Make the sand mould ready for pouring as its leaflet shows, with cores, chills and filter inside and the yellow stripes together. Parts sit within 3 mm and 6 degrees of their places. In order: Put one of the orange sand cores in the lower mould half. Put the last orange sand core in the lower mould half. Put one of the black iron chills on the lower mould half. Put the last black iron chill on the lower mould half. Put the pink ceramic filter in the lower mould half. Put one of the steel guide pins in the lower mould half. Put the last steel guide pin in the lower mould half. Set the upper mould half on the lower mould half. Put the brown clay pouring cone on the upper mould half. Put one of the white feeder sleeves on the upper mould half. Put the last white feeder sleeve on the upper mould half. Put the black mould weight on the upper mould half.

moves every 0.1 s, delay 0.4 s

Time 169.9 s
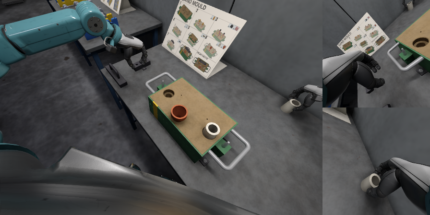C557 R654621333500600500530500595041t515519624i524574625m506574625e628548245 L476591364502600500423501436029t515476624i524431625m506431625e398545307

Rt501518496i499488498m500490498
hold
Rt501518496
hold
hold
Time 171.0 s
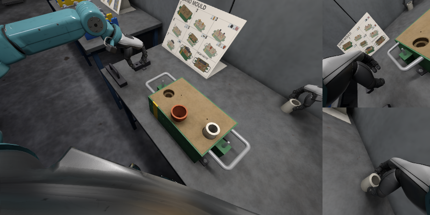C557 R653620333500600500529500596037t515522624i524574625m506573625e628547245 L476591364502600500423501436029t515476624i524431625m506431625e398545307

R448478500500492500500e503485493
R445481501500491501500e501489497
R443485501499491501500e499492502
R443487501499491500500e498494505
R443487501500491500500e496492510
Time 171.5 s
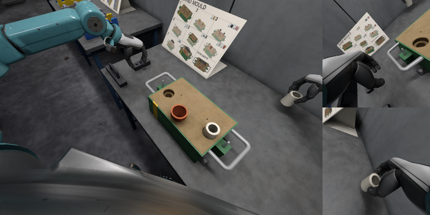C557 R638604333501600500519499598037t515522624i524574625m506573625e631537239 L476590364502600500423501436029t515476624i524431625m506431625e398545307

R443487501500492501500
R443487501500492501500
R442488501500491500500
R442488501499491500500
R443487501499492501500e488491522
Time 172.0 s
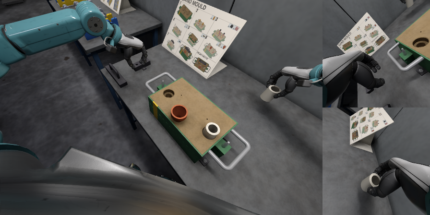C557 R609597334501600500504500600037t515522624i524574625m506573625e630534242 L476591364502600500423501436029t515476624i524431625m506431625e398545307

R443487501500492501500e484490526
R443487501500491500500e483491526
R443488500500491500500e480491527
R443487501500491501500
R443487501500491501500
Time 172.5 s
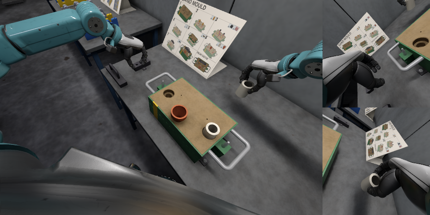C557 R579591334500600500489500599037t515522624i524574625m506573625e624530253 L476591364502600500423501436029t515476624i524431625m506431625e398545307

R443489501500492500500
R443488501500492500500e468490528
R442489501500492500500
R443492501500492500500
R445496500500492501500
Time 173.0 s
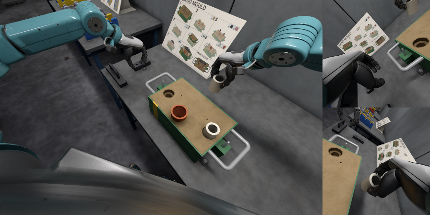C557 R549584334500600500473500596037t515522624i524574625m506573625e612526268 L476591364502600500423501436029t515476624i524431625m506431625e398545307

R452504500500492501500
R461511501501493500500e472504515
R475519501501495500500
R486524500500497501500
R495523500500498501500
